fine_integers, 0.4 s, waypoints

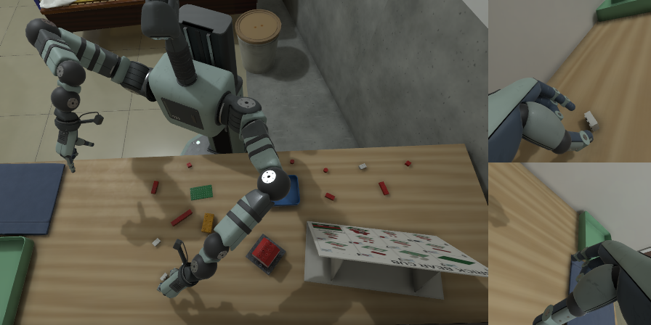R 416 -200 195, 0 0 -100, 100 0 0, 61, tips 13 -11 103, 13 89 104, 5 37 62, -9 33 55. L 630 187 40, -8 -47 -88, -97 24 -4, 22, tips 13 -15 104, 13 -63 106, 6 -36 62, -8 -34 55. Base. Camera 581 475 1037, -37 -21 -91, -40 91 -4
41637,-20010,19473,-22215,-22207,12,6068,1268,-1061,10321,1303,8878,10392,531,3656,6238,-863,3328,5543,63012,18662,4047,16672,-21634,4723,2174,1267,-1546,10438,1268,-6348,10589,552,-3613,6176,-829,-3387,5526,0,0,0

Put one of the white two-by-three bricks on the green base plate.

41636,-20015,19469,-22220,-22210,-5,6084,1251,-1032,10330,1376,8897,10428,533,3655,6227,-863,3328,5532,63203,17035,2487,16667,-21636,4715,2164,1255,-1573,10437,1267,-6393,10587,553,-3616,6189,-831,-3373,5476,0,1,0
